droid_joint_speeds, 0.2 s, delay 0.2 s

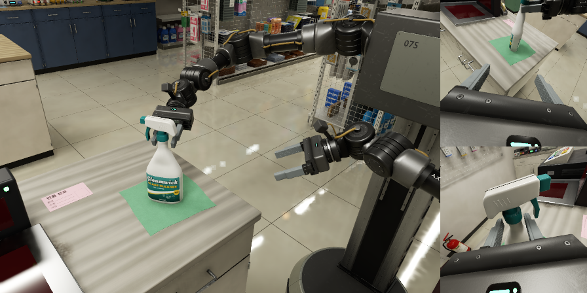R joints 58 67 -74 81 -8 21 -108, 676 -433 199, 76 57 -31, 60 -80 -1, 43. L joints 54 6 -79 108 -23 -56 -105, 485 -177 175, 54 -70 -47, -79 -61 0, 96. Torso joints 823. Camera 1108 223 649, -61 -61 -51, -73 68 5

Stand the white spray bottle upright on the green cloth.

[-0.12, 0.47, 0.06, 0.29, 0.07, 0.19, 0.09, 0.61, 0.00, 0.01, 0.00, -0.01, 0.00, 0.02, 0.00, 0.13, 0.000]
